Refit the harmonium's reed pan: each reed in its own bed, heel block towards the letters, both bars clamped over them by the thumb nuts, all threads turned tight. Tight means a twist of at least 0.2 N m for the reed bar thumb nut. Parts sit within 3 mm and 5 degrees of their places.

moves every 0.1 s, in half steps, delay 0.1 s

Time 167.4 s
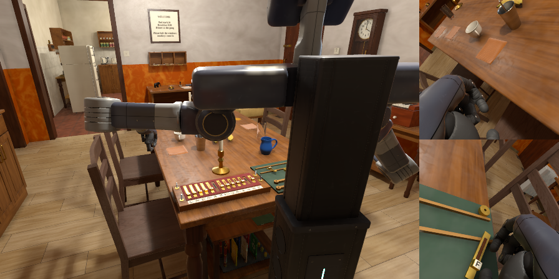C521 R666641536500600506511494599014t517527606i517567608m507543574r490540566l478539559e663595429 L437608504500600500491500400014t518474607i517433608m507456574r490460566l479461559e434538402

R498530501498500501500t500503499i500497499
R498528501t500502500i500498500
R497520499t500502499i500497499
R499512498t500501500i500497500
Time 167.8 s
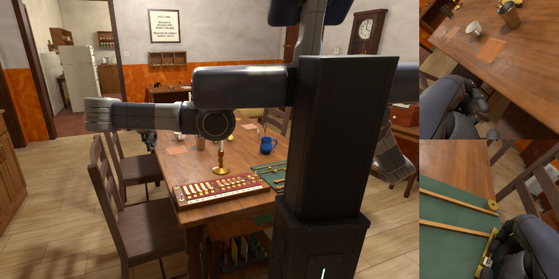C521 R666648537500600505511495599010t517529606i518565608m507543574r490540566l478539559e662597430 L437608504500600500491500400014t518474607i517433608m507456574r490460566l479461559e434538402

Rt500503500i501495500
Rt500503501
Rt500503501i500496501
Rt500498500i500496501
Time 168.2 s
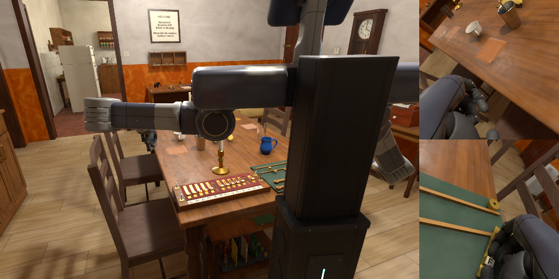C521 R666648537500600505511495599005t517531606i518560607m507543574r490540566l478539559e661597430 L437608504500600500491500400014t518474607i517433608m507456574r490460566l479461559e433538402

Ri500496501
Ri500495500
Ri500495500
Ri500498500
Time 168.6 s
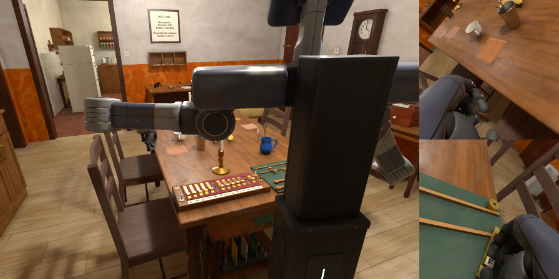C521 R666648537500600505511495599005t517529606i519555608m507543574r490540566l478539559e661597430 L437608504500600500491500400014t518474607i517433608m507456574r490460566l479461559e433538402

Rt500504499i500498499
Rt501508497i501496497m500500497r500500497l501500498
Rt501510496i502493495
Rm500500497r500500497l501500497
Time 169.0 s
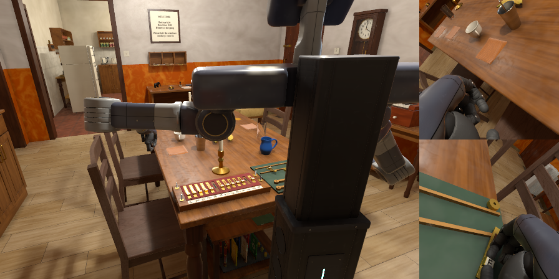C521 R666648537500600505511495599002t518532606i519556608m507543571r490540564l479539558e661597430 L437608504500600500491500400014t518474607i517433608m507456574r490460566l479461559e433538402

R501498497t500506496m500500497r500500497
R501492497m500500497r500500497l501500498
R500476500i500491495m500500497r500500497l500500498
R500458500497500499500t500505497m500500497r500500497l500500498e516484505
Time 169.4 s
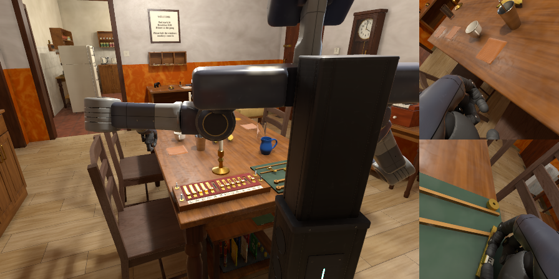C521 R666646537500600505511495599001t518534606i520556608m507543568r491540561l479539555e662596430 L437608504500600500491500400014t518474607i517433608m507456574r490460566l479461559e433538402

R495442496e522478506
R486434492498500501500i501490494m500500497r500501498l500501498
R461446483497498502500
R434464472497494502500
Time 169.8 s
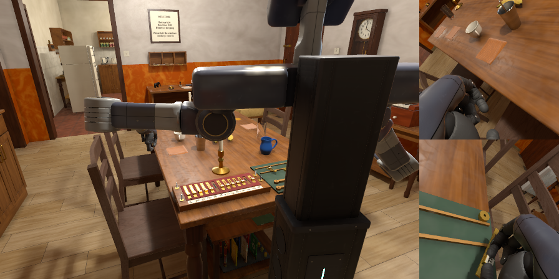C521 R663634535500600503511497599001t518534606i518556608m507543565r491540558l479540553e665593430 L437608504500600500491500400014t518474607i517433608m507456574r490460566l479461559e434538402

R410482461497492504500m500501498r499501498l500501498
R391494453497490504500e477528476
R383500451499490503500e474528478
R383500451500492504500r500502499e469530481
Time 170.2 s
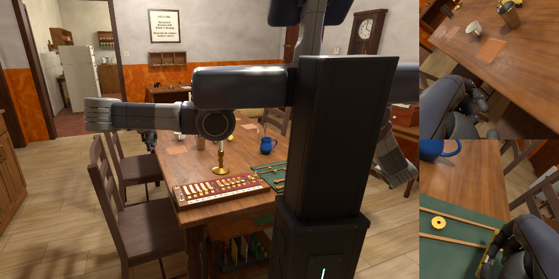C521 R638631525498600502504498600002t518534606i518556608m507544563r490541556l478541551e660599425 L437608504500600500491500400014t518474607i517433608m507456574r490460566l479461559e433538402

R383500451498490505500e465530487
R385500450497490504500e464528493
R386500451497490504500e464524497
R384500452498490505500e462522501
